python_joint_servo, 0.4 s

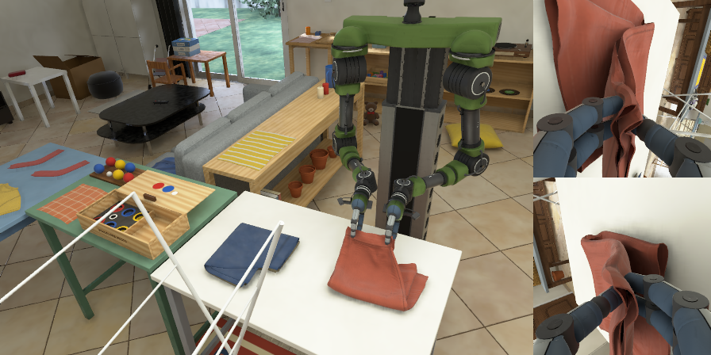R joints -38 -15 112 -78 -29 -104, 516 -12 882, 75 12 -65, -64 -11 -76, 0, tips 0 -6 146, 12 10 148, -12 10 147. L joints -33 -22 114 -93 -38 -90, 504 112 885, 80 8 -59, 59 5 81, 0, tips 0 8 145, 12 -7 147, -12 -6 147. Torso joints 603. Base. Camera 1606 420 1852, -69 -50 -52, -54 84 -9
right.servo_j([-0.664, -0.265, 1.947, -1.354, -0.513, -1.821])
right.gripper.move(0.000)
right.move_thumb(0.000, -0.006, 0.146)
right.move_index(0.012, 0.010, 0.148)
right.move_middle(-0.012, 0.010, 0.147)
left.servo_j([-0.573, -0.376, 1.992, -1.621, -0.667, -1.563])
left.gripper.move(0.000)
left.move_thumb(0.000, 0.008, 0.145)
left.move_index(0.012, -0.007, 0.147)
left.move_middle(-0.012, -0.006, 0.147)
torso.move(0.603)
base.move(0.000, 0.000, 0.000)

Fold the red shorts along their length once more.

right.servo_j([-0.665, -0.270, 1.942, -1.374, -0.512, -1.798])
right.move_thumb(0.000, 0.026, 0.125)
right.move_index(0.012, -0.017, 0.133)
right.move_middle(-0.012, -0.015, 0.134)
left.servo_j([-0.577, -0.384, 1.985, -1.649, -0.672, -1.533])
left.move_thumb(0.000, -0.022, 0.126)
left.move_index(0.012, 0.017, 0.134)
left.move_middle(-0.012, 0.020, 0.132)
